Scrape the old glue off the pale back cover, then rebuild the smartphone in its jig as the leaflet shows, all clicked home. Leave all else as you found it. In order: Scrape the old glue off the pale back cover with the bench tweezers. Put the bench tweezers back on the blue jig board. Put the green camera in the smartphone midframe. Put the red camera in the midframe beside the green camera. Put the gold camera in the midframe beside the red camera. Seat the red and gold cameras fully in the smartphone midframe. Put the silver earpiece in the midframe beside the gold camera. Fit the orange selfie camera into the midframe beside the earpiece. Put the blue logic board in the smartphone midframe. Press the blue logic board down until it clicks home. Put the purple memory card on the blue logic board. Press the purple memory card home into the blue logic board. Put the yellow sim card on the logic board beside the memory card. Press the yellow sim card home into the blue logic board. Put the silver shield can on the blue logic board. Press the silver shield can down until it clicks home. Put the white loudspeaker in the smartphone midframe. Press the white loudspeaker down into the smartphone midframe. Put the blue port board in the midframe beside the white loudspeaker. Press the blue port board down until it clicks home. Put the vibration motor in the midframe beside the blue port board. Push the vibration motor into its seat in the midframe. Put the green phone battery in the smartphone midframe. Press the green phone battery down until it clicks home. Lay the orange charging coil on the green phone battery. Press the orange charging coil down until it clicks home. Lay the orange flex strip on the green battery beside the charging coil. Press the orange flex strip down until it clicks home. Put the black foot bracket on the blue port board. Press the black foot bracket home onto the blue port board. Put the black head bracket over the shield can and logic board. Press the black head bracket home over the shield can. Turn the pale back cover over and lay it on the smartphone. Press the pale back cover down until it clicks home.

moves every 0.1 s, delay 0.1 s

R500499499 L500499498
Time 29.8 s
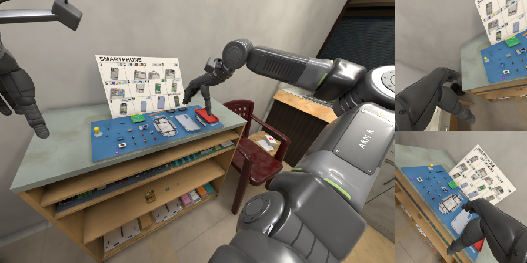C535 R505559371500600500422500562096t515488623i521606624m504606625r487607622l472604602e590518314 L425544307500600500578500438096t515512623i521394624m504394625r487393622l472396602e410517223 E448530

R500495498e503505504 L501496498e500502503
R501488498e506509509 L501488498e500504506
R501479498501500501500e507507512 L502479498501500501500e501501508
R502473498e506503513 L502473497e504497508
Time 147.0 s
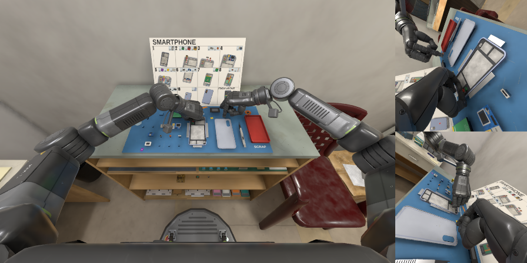C552 R528608354467594509409466524000t521545580i517548625m506544575r490540566l477539560e613576285 L494621358495590542400495500000t518463606i519444608m506457574r491460566l479461560e407585299 E500550

Lt500501499i500502499r500500499l500500499
Lt500499498m500500497r500500497l500500498
Lt500496499i500501499l500500497
Lm500500497r500500497
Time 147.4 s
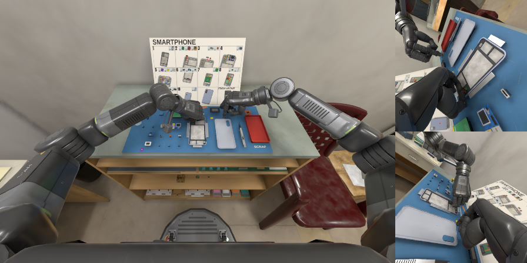C552 R528608354467594509409466524000t521545580i517548625m506544575r490540566l477539560e613576285 L494621358495590542400495500000t518464606i519446608m506457573r491460564l479461558e407585299 E500550

L499499500m500500497l500499498
L499499501r499499498l500499498
Lm500500498
L500500501
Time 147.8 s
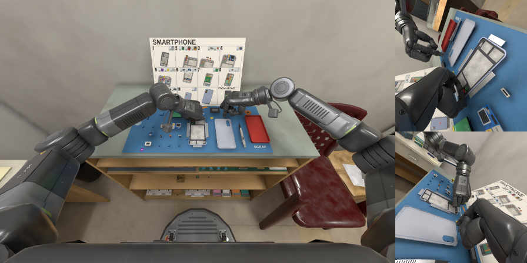C552 R528608354467594509409466524000t521545580i517548625m506544575r490540566l477539560e613577285 L494621359495590542400495500000t517463607i519445608m506456569r490460562l479460556e408585299 E500550

hold
hold
hold
L499499499
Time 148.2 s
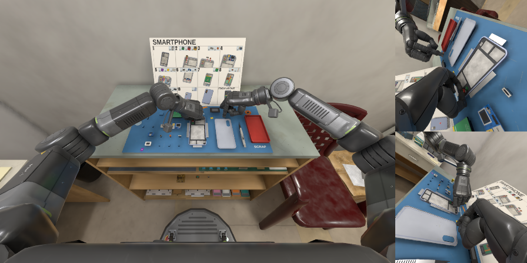C552 R528608354467594509409466524000t521545580i517548625m506544575r490540566l477539560e613577285 L494621359495590542400495500000t517463607i519445608m506456569r490459561l478460555e408585300 E500550

Lt500499499i500501499
Lt500501500i500501500
Li500499500
Lt500502500i500498500
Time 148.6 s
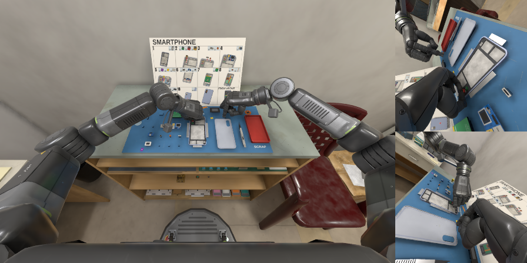C552 R528608354467594509409466524000t521545580i517548625m506544575r490540566l477539560e613577285 L494621359495590542400495500000t517464606i519445608m506457569r490459561l478460555e408585299 E500550

Lt500503500i500497500
Lt500501500i499496500m500500502r500500501l500500501
Lr500500502l500500502
Lm500501503
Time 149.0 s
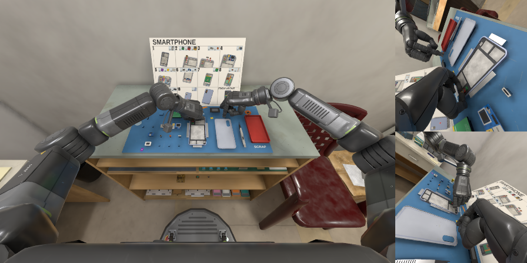C552 R528608354467594509409466524000t521545580i517548625m506544575r490540566l477539560e613576285 L494621359495590542400495500001t517466606i518442608m506457569r490460562l478460556e408585299 E500550

Lm500500502r500500502l500500502
Lm500500502r500500502
L500496499m500500502r500500502
L500493498m500500502r500500502l501500501
L500489498
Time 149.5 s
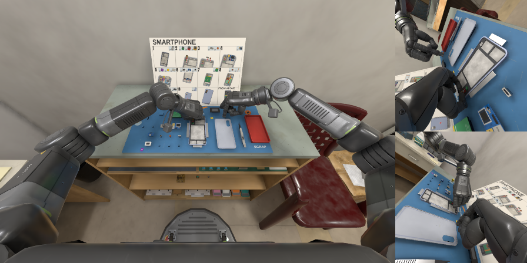C552 R528608354467594509409466524000t521545580i517548625m506544575r490540566l477539560e613576285 L494620359495590542400495500001t517465607i518441608m506457573r490460565l478460558e408585299 E500550

L499489498m500499501
L499491499l500501501
hold
hold
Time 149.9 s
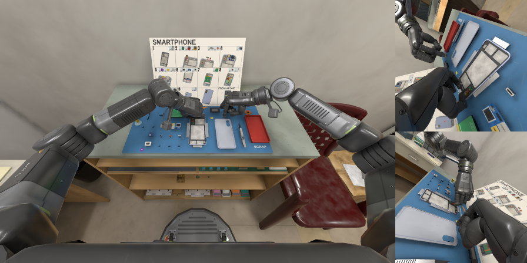C552 R528608354467594509409466524000t521545580i517548625m506544575r490540566l477539560e613576285 L494617359495590543400495500002t517465607i518440608m506457574r490460566l478460559e407583300 E500550

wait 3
L495493493496499499500t500504500i500496500
L490487485491498498500
L481487473483497497500e482491494
L474494463477496496500
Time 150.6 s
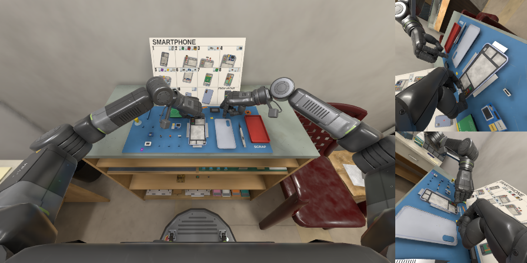C552 R528608354467594509409466524000t521545580i517548625m506544575r490540566l477539560e613576285 L492615356496593537400496499006t517468606i518438608m506456574r490460566l478461559e406582300 E500550

L471499459474495495500
L474502462476495495500
L482507475484497497500
L491513487492499499500
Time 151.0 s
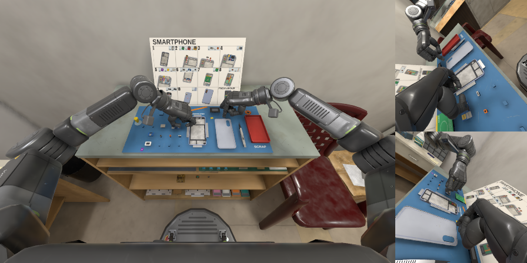C552 R528608354467594509409466524000t521545580i517548625m506544575r490540566l477539560e613576285 L483614341500600508400501493008t517469606i518437608m506456574r490460566l478461559e397581294 E500550

L498511496497500500500
hold
hold
hold
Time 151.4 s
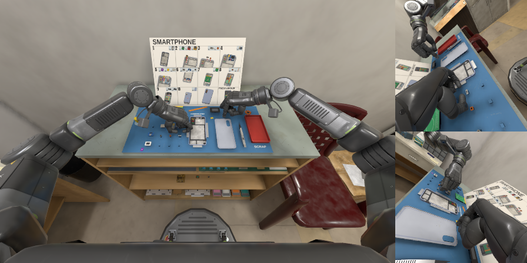C552 R528608354467594509409466524000t521545580i517548625m506544575r490540566l477539560e613576285 L480618337501600500400501492008t517469606i518437608m506456574r490460566l478461559e395583292 E500550

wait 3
L500502495
L500504492
L499507492
L499506496
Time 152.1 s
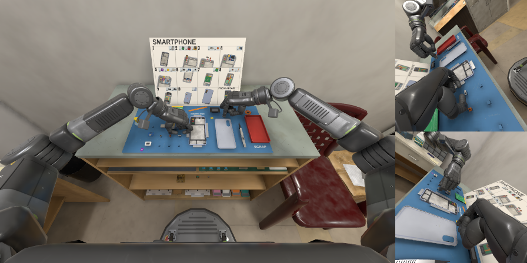C552 R528608354467594509409466524000t521545580i517548625m506544575r490540566l477539560e613576285 L481619336501600500400501492008t517469606i518437608m506456574r490460566l478461559e395584291 E500550

L499504498
L500501499501500499500
hold
Lt500495500i500506500
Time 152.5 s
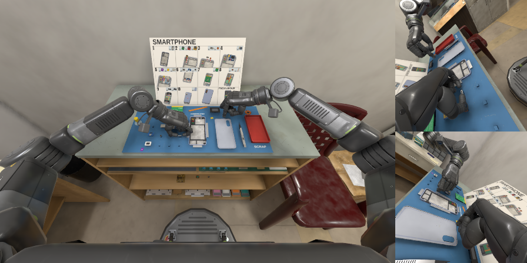C552 R528608354467594509409466524000t521545580i517548625m506544575r490540566l477539560e613576285 L480621335502600500400502492008t517469606i518437608m506456574r490460566l478461559e394585290 E500550

hold
hold
Li501506500
Lt500502499i500502498
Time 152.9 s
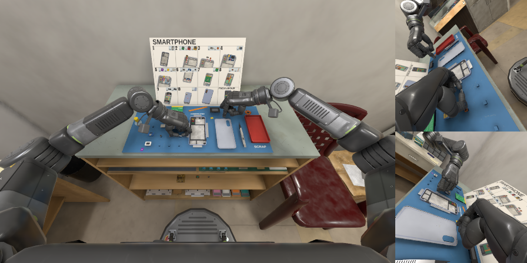C552 R528608354467594509409466524000t521545580i517548625m506544575r490540566l477539560e613576285 L480621335502600501400502492001t517465607i518441609m506456574r490460566l478461559e394585290 E500550

Lt501500498i501504497m500500498r500500498l501500498
Lm500500497r500500497
Lt500496498i500503499m500500497l501500497
Lm500500497r500500497
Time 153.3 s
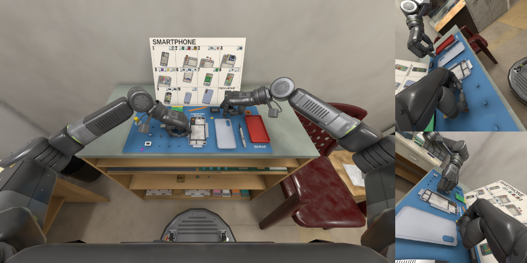C552 R528608354467594509409466524000t521545580i517548625m506544575r490540566l477539560e613576285 L480621335502600501400502492002t518467606i519443607m506456572r490460564l479461558e394585290 E500550

Lt500497499m500500497r500500497l500500498
Lm500500497l500499498
L500497500i501504498m500500497r500499498
L501488502
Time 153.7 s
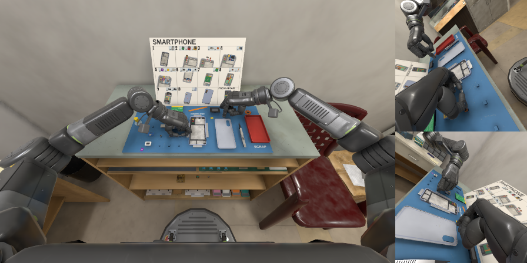C552 R528608354467594509409466524000t521545580i517548625m506544575r490540566l477539560e613576285 L480621335502600501400502492002t518466606i518443608m507456569r490460561l479461555e394585290 E500550

L505479506502500501500
L514482520506500502500r500499498l500500499
L524491533510500504500
L532498543512501504500
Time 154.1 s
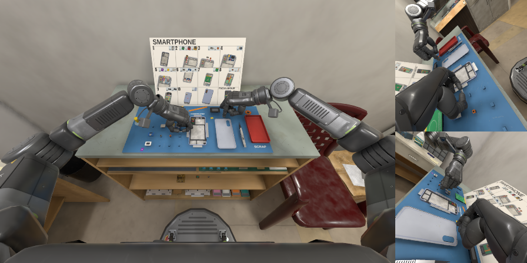C552 R528608354467594509409466524000t521545580i517548625m506544575r490540566l477539560e613576285 L483615339501600504400501492002t518466606i519443608m507456567r490459560l479460554e397583294 E500550

L533498544513501504500
L529500540513501504500
L524501534512500503500
L515506522508500502500e519496509
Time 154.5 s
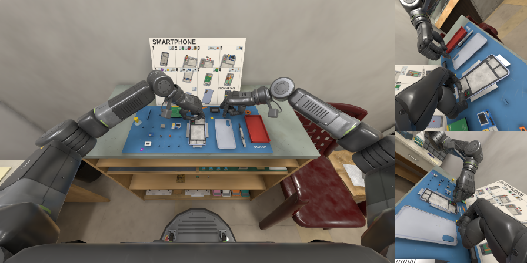C552 R528608353467594509409466524000t521545580i517548625m506544575r490540566l477539560e613576285 L495615356495598519400497493002t518466606i519443608m507456567r490458559l478460554e411581303 E500550

L507510510
L501512503
L500512500
L499508499
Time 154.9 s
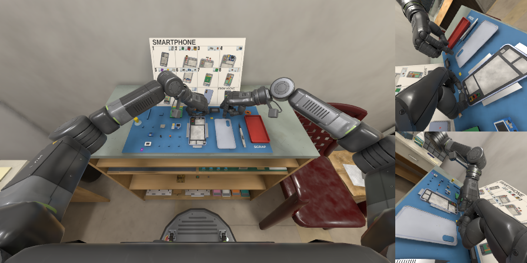C552 R528608353467594509409466524000t521545580i517548625m506544575r490540566l477539560e613576285 L499619363493596526400495493002t518466606i519443608m507456567r490458559l478460554e417581305 E500550

hold
hold
hold
hold
hold
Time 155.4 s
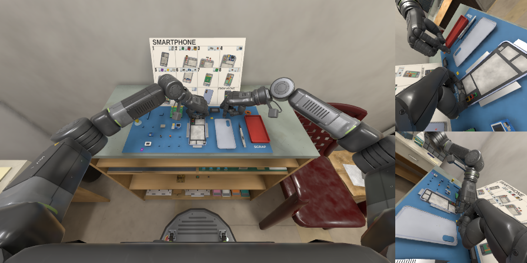C552 R528608354467594509409466524000t521545580i517548625m506544575r490540566l477539560e613576285 L499621363494596526400495493002t518466606i519443608m507456567r490458559l478460554e417582305 E500550

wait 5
L499500499
L499500500
L499501500
L500502500
hold
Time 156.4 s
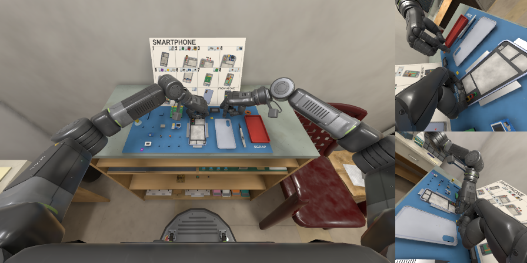C552 R528608354467594509409466524000t521545580i517548625m506544575r490540566l477539560e613576285 L499622363494596526400495493002t518466606i519443608m507456567r490458559l478460554e417582305 E500550

hold
L499500498
L500500498
L501500497
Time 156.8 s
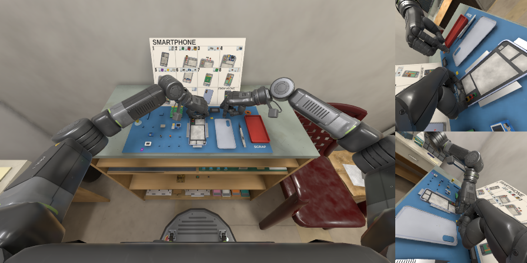C552 R528608354467594509409466524000t521545580i517548625m506544575r490540566l477539560e613577285 L499622363494596526400495493002t518467607i519443608m507456567r490458559l478460554e417582305 E500550

hold
hold
Lt500497498i500502499
hold
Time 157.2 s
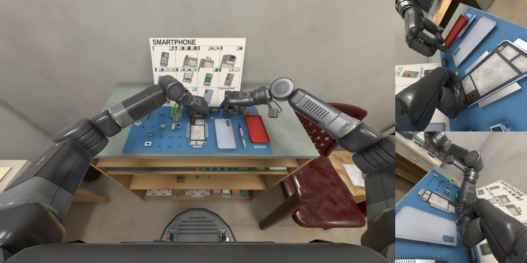C552 R528608354467594509409466524000t521545580i517548625m506544575r490540566l477539560e613577285 L499622362494596526400495493002t518467607i519443608m507456567r490458559l478460554e417582305 E500550

L499500499t500498498
Lt500499500i500501500
Lt500501500i500499500
Lt500502500
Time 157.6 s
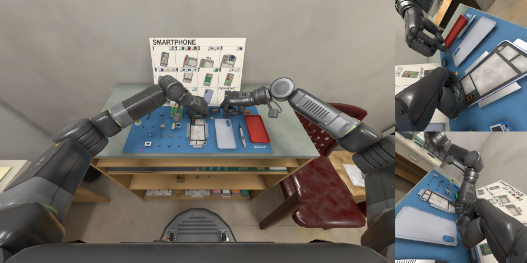C552 R528608354467594509409466524000t521545580i517548625m506544575r490540566l477539560e613577285 L499622362494596526400495493002t517467607i518443608m507456567r490458559l478460554e417582305 E500550

Lt500503500i500497500
Lt501503501i500497500
Lt501503501i500497501
Lt501503501i500497501
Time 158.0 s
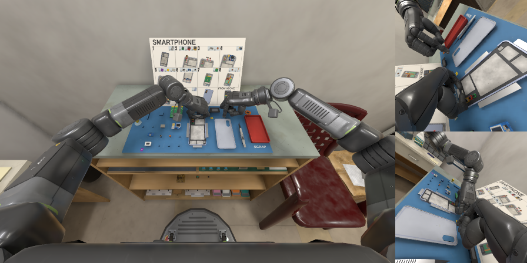C552 R528608354467594509409466524000t521545580i517548625m506544575r490540566l477539560e613577285 L499622362494596526400495493004t517468606i519441607m507456567r490458559l478460554e417582305 E500550

L499498499t501503501i500497501
L498487498t501503501
L494477495t501503501i499497500
L481477485496500498500t500499500m500500502r500500502l500500501
L466487472491499497500t499497500i499502500m500500508r500501508l501501506
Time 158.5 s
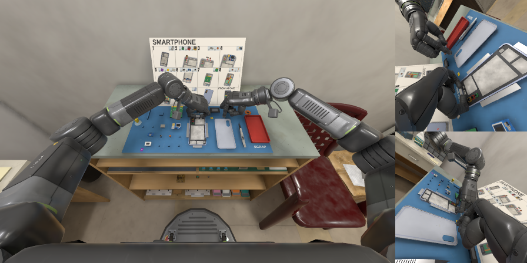C552 R528608353467594509409466524000t521545580i517548625m506544575r490540566l477539560e613576285 L499618362494596526400495493009t518472607i519438608m507456567r490458559l478460554e416581305 E500550

L454495464488499496500t499498499i500502500m500500507r500501507
L452498461488499496500t500497498i501504499m500500503r500501503l501500502
L453499461488500496500t500497499i500501499m500500501r500500501l500500501
L456501463488500497500t500498499i500502499
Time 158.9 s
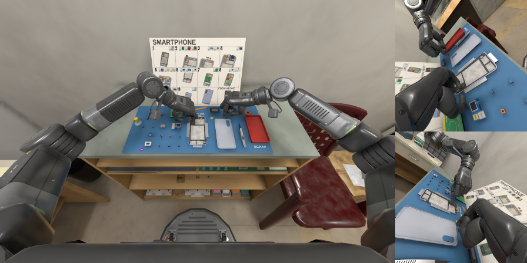C552 R528608353467594509409466524000t521545580i517548625m506544575r490540566l477539560e613577285 L484615349498599513400499493006t517469606i518440608m507456573r490459565l479461559e401581297 E500550

L467506472491500498500t500499501i500499501
L480510484494500498500t500500499i500501500
L492508493497500499500t500498499i500503499m500500498r500500498l500500498
Lt500499500i500499500m500500501r500500501l500500501
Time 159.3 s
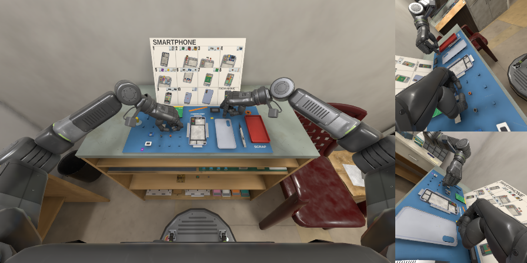C552 R528608354467594509409466524000t521545580i517548625m506544575r490540566l477539560e613577285 L471617338502600502400502492003t518467606i518440608m507457574r490459566l479461559e390582288 E500550

L500499499i500499500l500500501
hold
hold
hold
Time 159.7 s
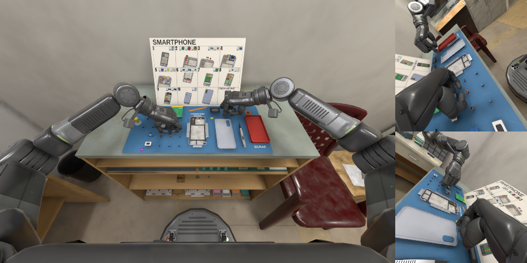C552 R528608354467594509409466524000t521545580i517548625m506544575r490540566l477539560e613577285 L470618337502600500400502492002t518466606i518440607m507457574r490459566l479461560e389583287 E500550

hold
L500502495
L501505492500499500500e496499497
L501507492
L500506496
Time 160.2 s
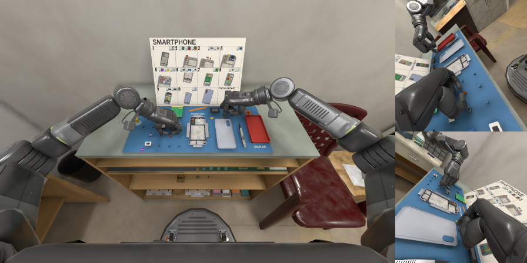C552 R528608354467594509409466524000t521545580i517548625m506544575r490540566l477539560e613576285 L470619336502600500400502492002t518466606i518440607m507457574r490459566l479461560e388583286 E500550

L500504498
hold
hold
Lt500498500i500502500
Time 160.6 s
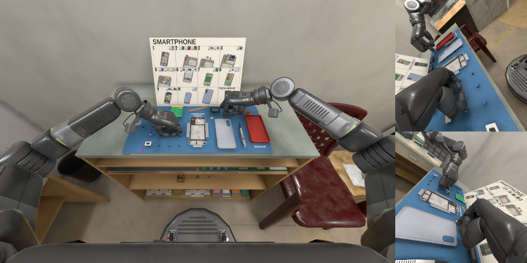C552 R528608354467594509409466524000t521545580i517548625m506544575r490540566l477539560e613576285 L470621335502600500400502491002t518466606i518440607m507457574r490459566l479461560e388583285 E500550

L500499499t500496500i500504500
Li500504500
Lt500497500i501505500
Li501505500
Lt500498500i500502500
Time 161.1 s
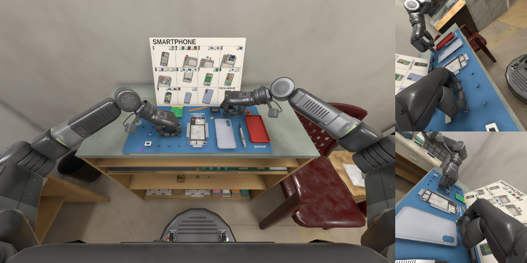C552 R528608354467594509409466524000t521545580i517548625m506544575r490540566l477539560e613576285 L470621335502600500400502491000t518462606i519445608m507457574r490459566l479461560e388583285 E500550

Lt500501499i500501499m500500499r500500499l500500499
Lt500499498i500502498m500500497r500500497l501500497
hold
Lt501496499i501503499m500500497r500500497
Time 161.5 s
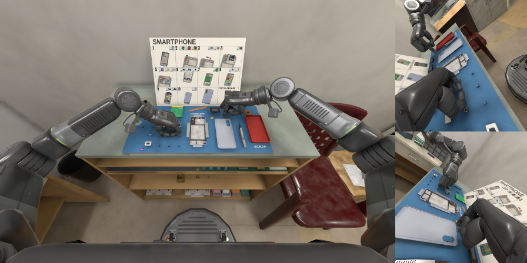C552 R528608354467594509409466524000t521545580i517548625m506544575r490540566l477539560e613576285 L470621335502600500400502491000t517463606i519446608m507457573r490459565l479461558e388583286 E500550

Lm500500497r500500497l500500498
Lm500500497l500500498
Lt500497498m500500497r500500497l500500498
Li500504498m500500497r500499498l500499498
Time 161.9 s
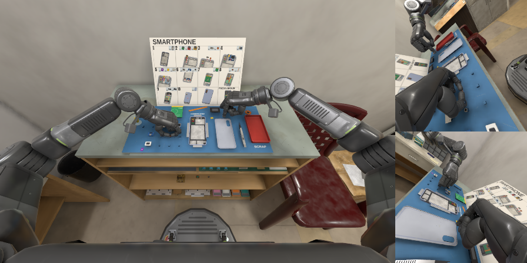C552 R528608354467594509409466524000t521545580i517548625m506544575r490540566l477539560e613576285 L470621335502600500400502491000t518463607i519446608m507457569r490460561l479461556e388583285 E500550

L501493500
L503482501
L512478509502500501500
L526485521505500502500
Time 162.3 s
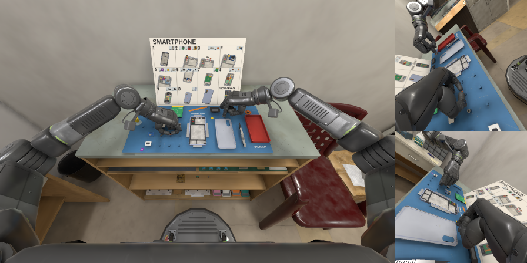C552 R528608354467594509409466524000t521545580i517548625m506544575r490540566l477539560e613576285 L471617336502600500400502491000t517463606i519446608m507457567r490459560l479460554e388582286 E500550

L539494531508501503500
L545498535509501503500
L545499535510501504500
L545499535510500504500
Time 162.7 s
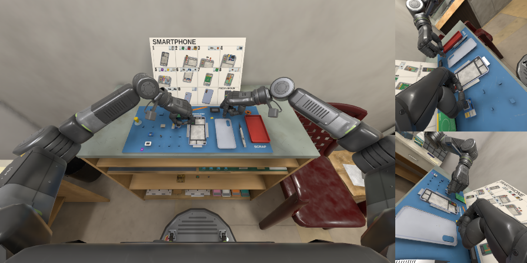C552 R528608354467594509409466524000t521545580i517548625m506544575r490540566l477539560e613576285 L486615348498600510400499492000t517463606i519446608m507457567r490459560l479460554e400581297 E500550

L541500532509500503500
L534501527508500502500
L522505518506501502500
L511509509
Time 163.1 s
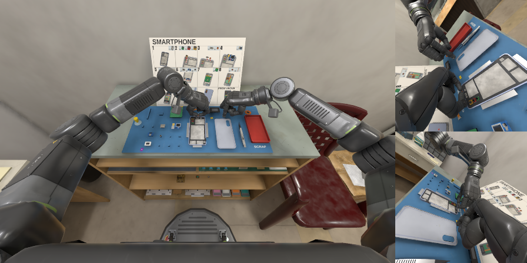C552 R528608353467594509409466524000t521545580i517548625m506544575r490540566l477539560e613576285 L501615361494598520400495492000t517463606i519446608m507457567r490459560l479460554e417580306 E500550

L503512503502500500500
L500514500
L499510499
L499505499
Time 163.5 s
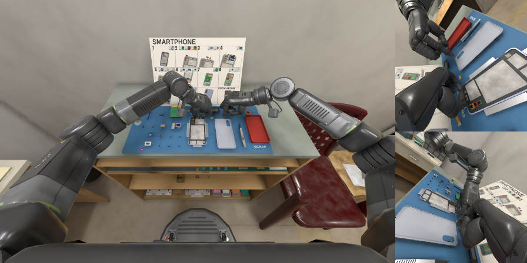C552 R528608353467594509409466524000t521545580i517548625m506544575r490540566l477539560e613576285 L503620362493597522400495493000t517463606i519446608m507457567r490459560l479460554e421581306 E500550

hold
hold
hold
hold
hold
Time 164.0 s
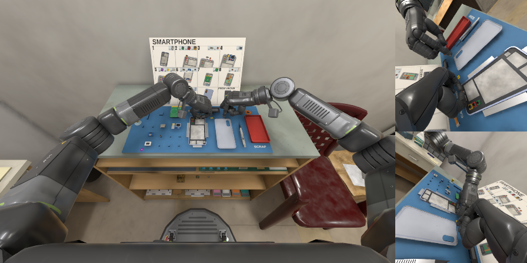C552 R528608353467594509409466524000t521545580i517548625m506544575r490540566l477539560e613576285 L503621362493597523400495493000t517463606i519446608m507457567r490459560l479460554e421582306 E500550

hold
L500500499
hold
L500501499
L499502499
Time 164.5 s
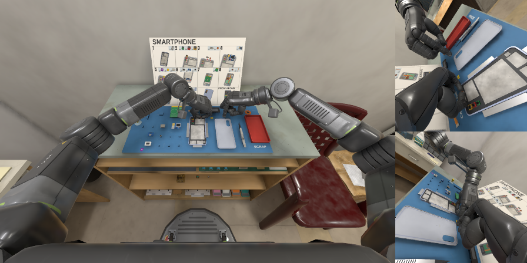C552 R528608353467594509409466524000t521545580i517548625m506544575r490540566l477539560e613576285 L503621362493597523400495493000t517464606i519446608m507457567r490459560l479460554e421582306 E500550

hold
hold
L500501498
hold
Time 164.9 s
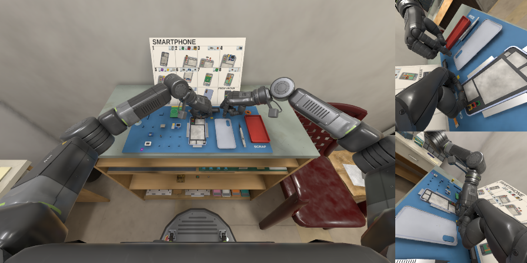C552 R528608354467594509409466524000t521545580i517548625m506544575r490540566l477539560e613576285 L503622363493597523400495493000t517464607i519446608m507457567r490459560l479460554e421582306 E500550

L501501497
hold
L501501497t501496498i500502499m500499500r499499499
hold
